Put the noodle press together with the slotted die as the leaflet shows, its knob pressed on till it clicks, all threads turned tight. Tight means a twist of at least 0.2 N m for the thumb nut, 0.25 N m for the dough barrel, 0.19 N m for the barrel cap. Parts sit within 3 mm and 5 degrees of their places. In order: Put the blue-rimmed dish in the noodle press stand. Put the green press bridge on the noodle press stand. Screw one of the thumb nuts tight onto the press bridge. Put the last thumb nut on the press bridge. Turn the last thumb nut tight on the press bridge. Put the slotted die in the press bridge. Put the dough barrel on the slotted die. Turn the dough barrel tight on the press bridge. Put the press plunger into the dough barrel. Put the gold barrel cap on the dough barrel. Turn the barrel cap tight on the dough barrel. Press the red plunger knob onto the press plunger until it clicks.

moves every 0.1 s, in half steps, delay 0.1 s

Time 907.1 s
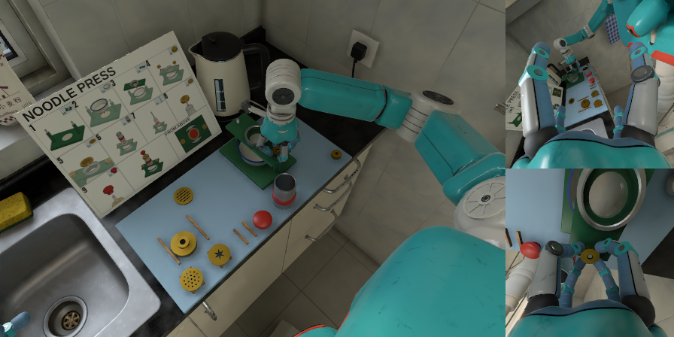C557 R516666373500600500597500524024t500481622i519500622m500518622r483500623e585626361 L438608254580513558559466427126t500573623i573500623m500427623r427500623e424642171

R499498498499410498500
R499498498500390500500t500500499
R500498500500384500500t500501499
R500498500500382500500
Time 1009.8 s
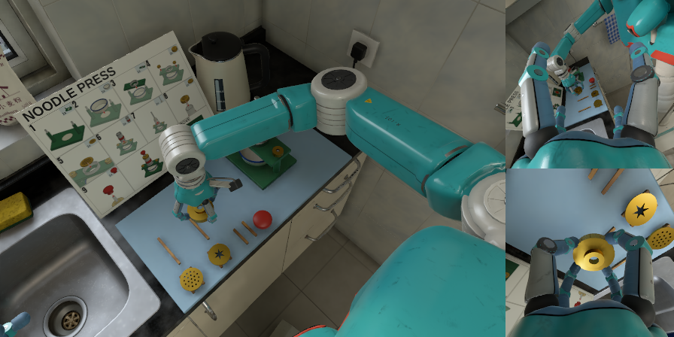C557 R471671341500600500426500433052t500471623i538500623m500536623r472500622e539608358 L438608254580513558559466427126t500573623i573500623m500427623r427500623e424642171

R542414558500436497500i473501491m501473490
R541412557499438498500i473501491m501473491r522501491
R540410555499436498500i473501491m501473491r522501491
R541412557499436498500i473501491m501473491r522501491
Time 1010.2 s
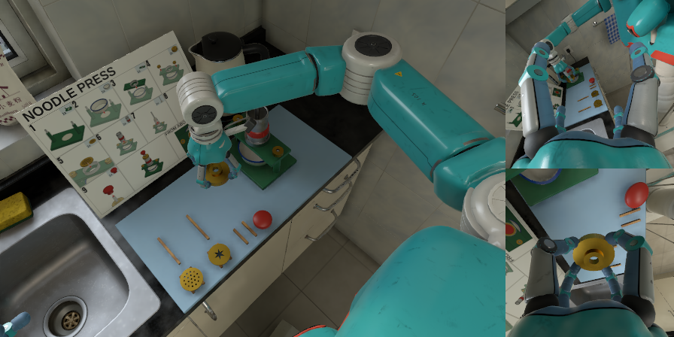C557 R480653354500600500467500406052t500471623i538500623m500536623r472500622e550597364 L438608254580513558559466427126t500573623i573500623m500427623r427500623e424642171

R541414557499434498500i473501491m502473491r522501491
R542420558500432500500i473501491m502473491r522501491
R544426562500428500500i473501491m502473491r522501491
R548442567500422497500i473501491m502473491r522501491
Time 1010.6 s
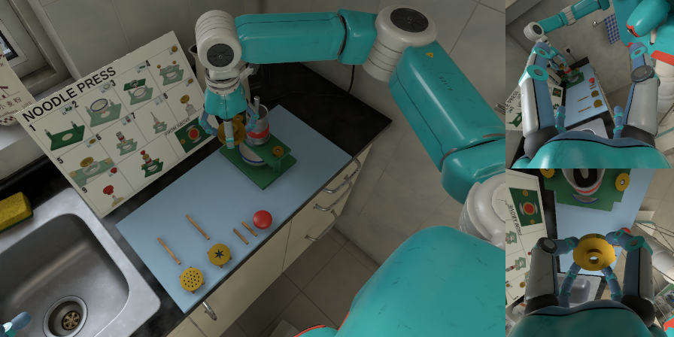C557 R489634367500600500516500401052t500471623i538500623m500536623r472500622e560587367 L438608254580513558559466427126t500573623i573500623m500427623r427500623e424642171

R549460568500416497500i473501491m502473491r522501491
R544490562499418498500i473501491m502473491r522501491
R539512554499426498500i473501491m502473491r522501491e531500502
R525524534500448500500i473501491m502473491r522501491
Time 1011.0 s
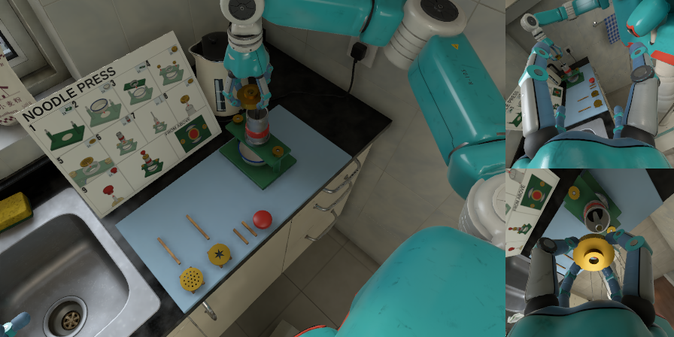C557 R499627381500600500569500428052t500471623i538500623m500536623r472500622e568584368 L438608254580513558559466427126t500573623i573500623m500427623r427500623e424642171

R511524515500472500500i473501491m502473491r522501491
R504514502500488500500i473501491m502473491r522501491
R502502499i473501491m502473491r522501491
Ri473501491m503473491r522501491
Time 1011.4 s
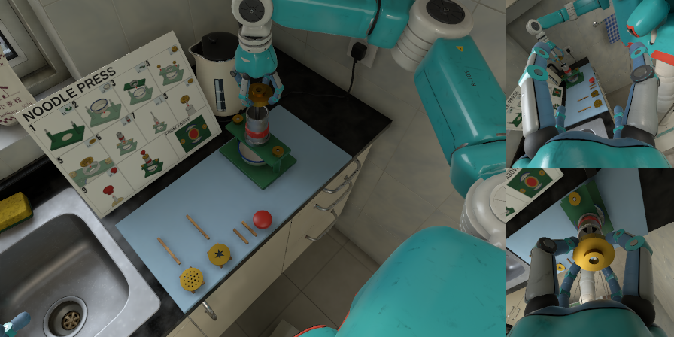C557 R502631386500600500585500448052t500471623i538500623m500536623r472500622e571585368 L438608254580513558559466427126t500573623i573500623m500427623r427500623e424642171

Ri473501491m503473490r522501491
Ri473502491m503473490r522501491
R499500498i473502491m503473490r522502491
R496504498i473502491m503473491r522502491
R496506498i473502491m503473491r522502491
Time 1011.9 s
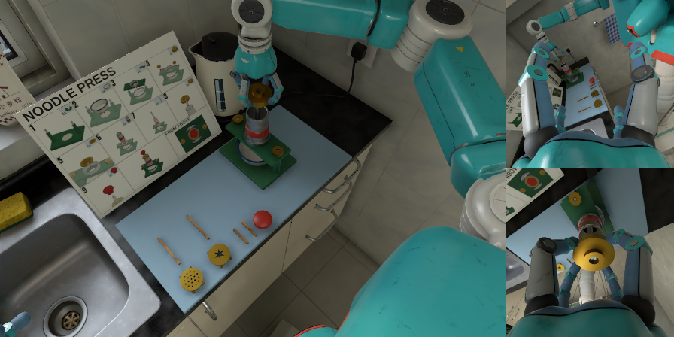C557 R502632386500600500586500449052t500471623i538500623m500536623r472500622e571586368 L438608254580513558559466427126t500573623i573500623m500427623r427500623e424642171

R499506498i473502491m503473490r522502491
R500506500i473502491m503473490r522502491
R502508499i473502491m503473490r522502491
R502508499i473502491m503473490r522502491
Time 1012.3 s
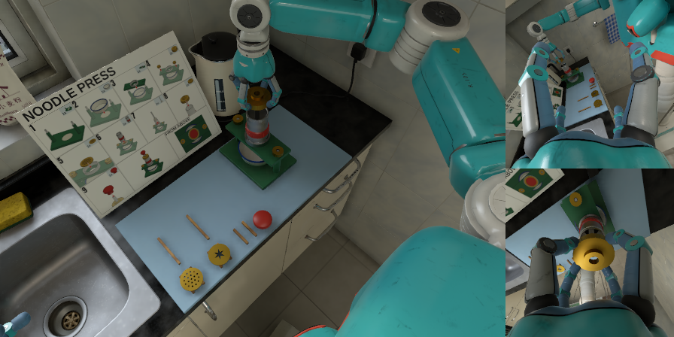C557 R502634386500600500586500448052t500471623i538500623m500536623r472500622e570587368 L438608254580513558559466427126t500573623i573500623m500427623r427500623e424642171

R502506499i473502491m503473490r522502491
R500506497i473502491m504473490r522502491
R500508497i473502491m504473490r522502491
R502508499i473502491m504473490r522502491
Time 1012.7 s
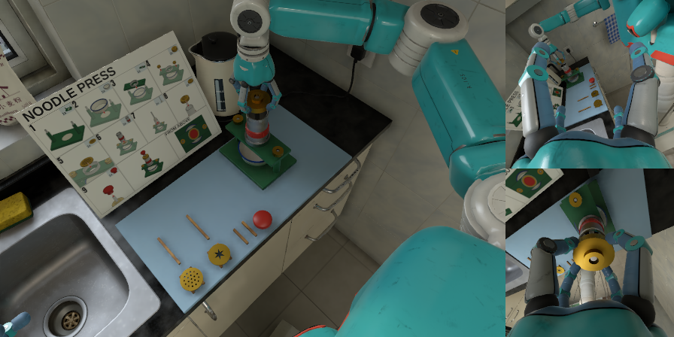C557 R501637386500600500586500449052t500471623i538500623m500536623r472500622e570588368 L438608254580513558559466427126t500573623i573500623m500427623r427500623e424642171

R502506499i473502491m504473490r522502491
R502506499i473502490m504473490r522502491
R500506497i473502490m504473490r522502491
R502506499i473502490m504473490r522502491
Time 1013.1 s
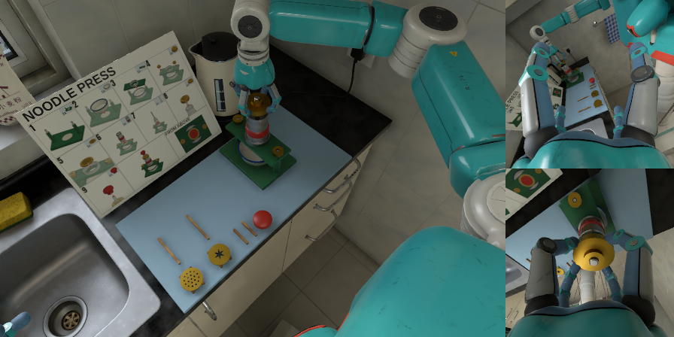C557 R502639386500600500586500448052t500471623i537500623m500536623r472500622e571589368 L438608254580513558559466427126t500573623i573500623m500427623r427500623e424642171

R502508499i473502491m504473490r522502491
R502508499i473502491m504473490r522502491
R502506499i473502491m504473490r522502491
R502506499i473502491m504473490r521502491
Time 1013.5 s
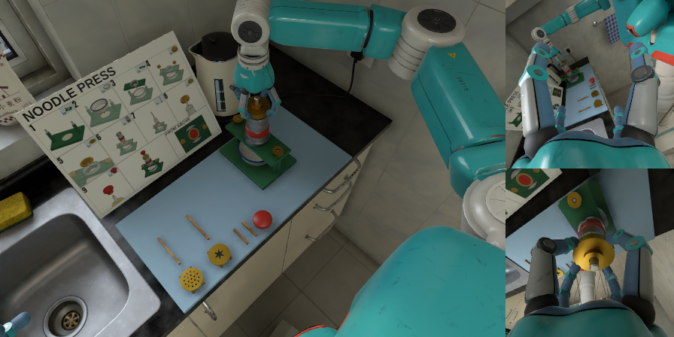C557 R502641386500600500586500448052t500471623i537500623m500536623r472500622e571590368 L438608254580513558559466427126t500573623i573500623m500427623r427500623e424642171

R502508499i473502491m504473490r521502491
R502508499i473502491m504473490r521502491
R500506497i473502491m504473490r521502492
R502504499i473502491m504473490r521502492
